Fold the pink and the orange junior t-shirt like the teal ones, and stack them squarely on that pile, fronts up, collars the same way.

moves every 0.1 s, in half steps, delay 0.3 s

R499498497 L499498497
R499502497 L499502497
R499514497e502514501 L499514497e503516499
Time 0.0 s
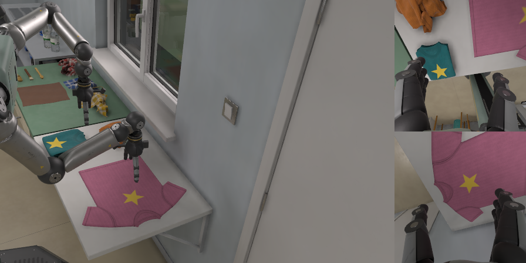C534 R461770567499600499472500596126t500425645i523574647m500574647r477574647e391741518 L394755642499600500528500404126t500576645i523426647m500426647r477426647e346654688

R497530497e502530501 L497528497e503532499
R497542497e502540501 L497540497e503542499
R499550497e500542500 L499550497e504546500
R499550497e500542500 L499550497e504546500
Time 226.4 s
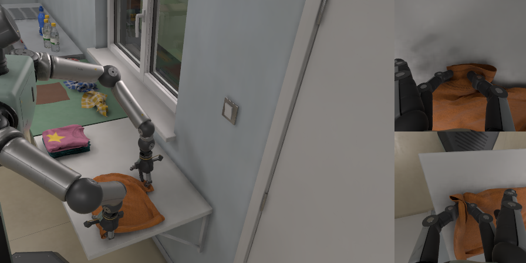C534 R441818517487597522450474583000t500496642i523587641m500508650r477578645e439698447 L471822604501600499552499415027t500523645i523400632m500479646r477397629e423699634

hold
Lt500498500i500497498m500501500
Lt500494500m500504501
Lm500504500
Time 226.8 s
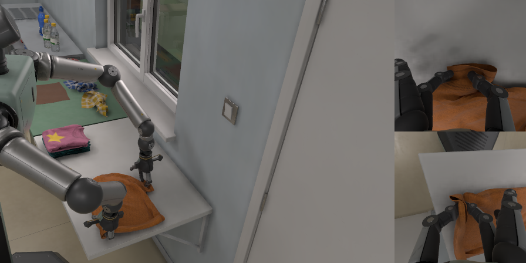C534 R441818517487597522450474583000t500496642i523587641m500508650r477578645e439698447 L471822604501600499552498415027t500524645i523400632m500479646r477397629e422699635

Lt500494499m500504500
L496504499t500494499m500505500
Lt500494500
Lm500504500
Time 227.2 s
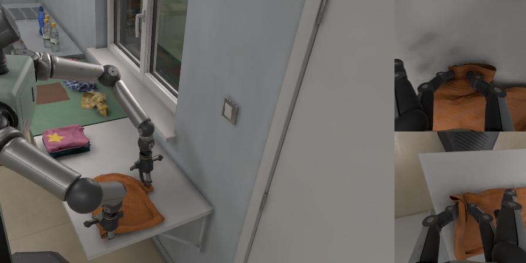C534 R441818517487597522450474583000t500496642i523587641m500508650r477578645e439698447 L471822604501600499552498415020t500520645i523398630m500482646r477397629e422699635

Lt500496500m500504500
Lt500495500
Lt500495500m500504501
hold
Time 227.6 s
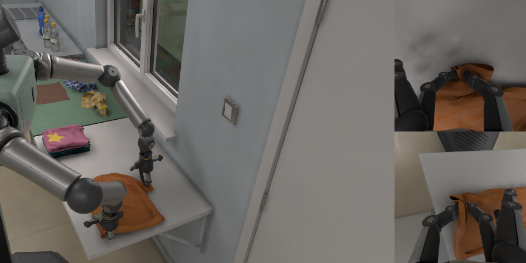C534 R441818517487597522450474583000t500496642i523587641m500508650r477578645e439698447 L471822604501600498552498415010t500514645i523398629m500487646r477397629e422699634

Lt500496500m500504500
Lt500495500m500505500
Lm500505500
Lt500498499m500502499
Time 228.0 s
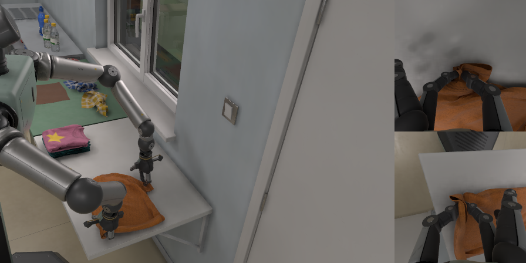C534 R441818517487597522450474583000t500496642i523587641m500508650r477578645e439698447 L471822604501600498552498415003t500511645i523398629m500490647r477397629e422699634

L495504502t500488494i500503503m500518491r500503503
Lt500478488i500506505m500531481r500506505
Lt500473484m500538474
Li500506505r500506505
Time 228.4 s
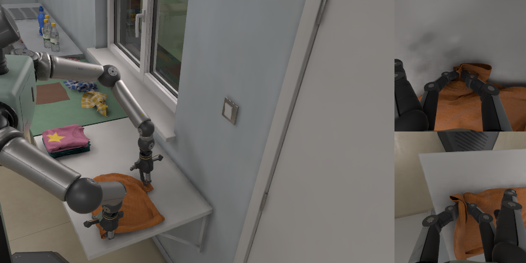C534 R441818517487597522450474583000t500496642i523587641m500508650r477578645e439698447 L471821604501600499552498415002t500510646i523398629m500491647r477397629e422699635

Li500506505r500506505
Li500507505r500507505
Li500507505r500507505
Lr500507504
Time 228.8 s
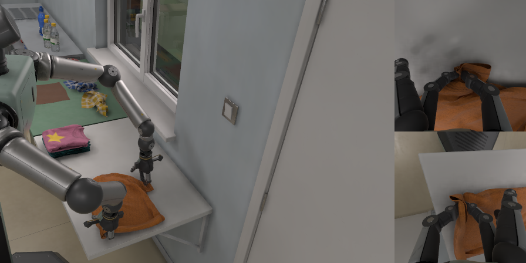C534 R441818517487597522450474583000t500496642i523587641m500508650r477578645e439698447 L471822604501600498552498415000t500509645i523403634m500491646r477403634e422699635

Li500505503r500507504
L496504500r500506504
Lr500507504
Li500503502
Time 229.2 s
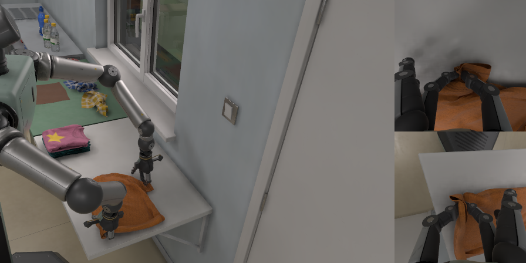C534 R441818517487597522450474583000t500496642i523587641m500508650r477578645e439698447 L471822604501600498552498415000t500509645i523411640m500491646r477412640e422699635

Li500503502r500502501
Lr500501500
Li500501500r500501500
hold
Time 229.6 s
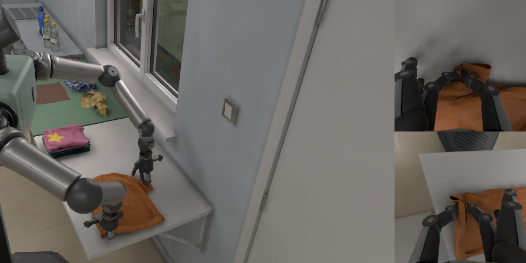C534 R441818517487597522450474583000t500496642i523587641m500508650r477578645e439698447 L471822604501600498552498415000t500509645i523414642m500491646r477418644e422699634

L495502502r500502501
Li500502501r500503501
Li500504502
hold
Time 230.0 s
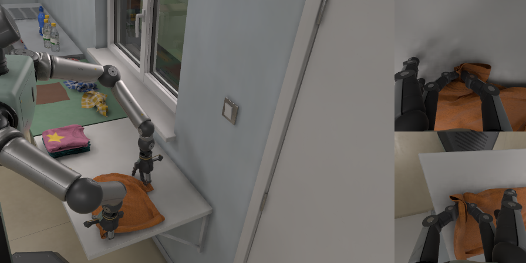C534 R441818517487597522450474583000t500496642i523587641m500508650r477578645e439698447 L471822604501600498552498415000t500509645i523417643m500491646r477420644e422699634

hold
L497496503i500502501
L500490504
L504482508502502501500
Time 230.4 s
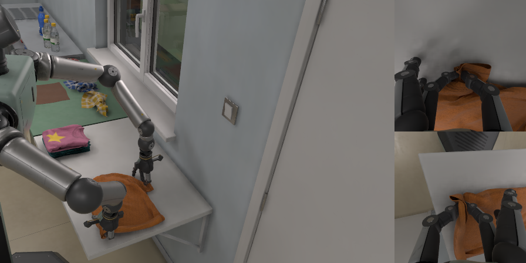C534 R441818517487597522450474583000t500496642i523587641m500508650r477578645e439698447 L471822604501600498552498415000t500509645i523420644m500491646r477423645e422699635

L505472508502504501500
L507464511501506503500
L512458515501506503500
L512460519502506501500
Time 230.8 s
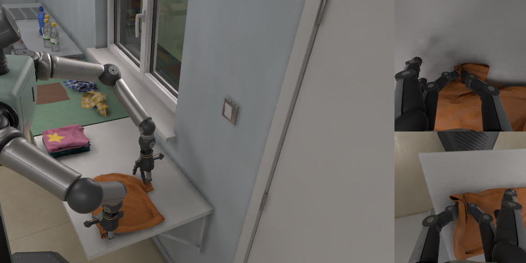C534 R441818517487597522450474583000t500496642i523587641m500508650r477578645e439698447 L472819605501600499551499414000t500509645i523421645m500491646r477423645e423697635

L514460520500508500500
L513460522500510500500
L511460521500510500500
L508458518500510500500
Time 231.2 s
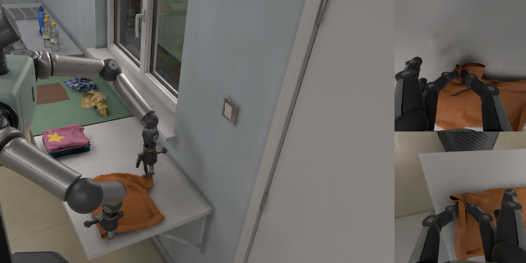C534 R441818517487597522450474583000t500496642i523587641m500508650r477578645e439698447 L474811609500600500547500412000t500509645i523421645m500491646r477423645e423692636

L506456517500510500500
L505454515500508500500
L501456513500508500500
L499456508500510500500
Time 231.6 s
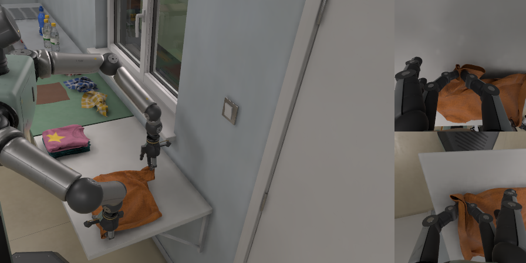C534 R441818517487597522450474583000t500496642i523587641m500508650r477578645e439698447 L477802613500600500540500408000t500509645i523421645m500491646r477423645e423686639

L499454508500510500500
L498460506500508500500
L499466504500506500500
L497474501
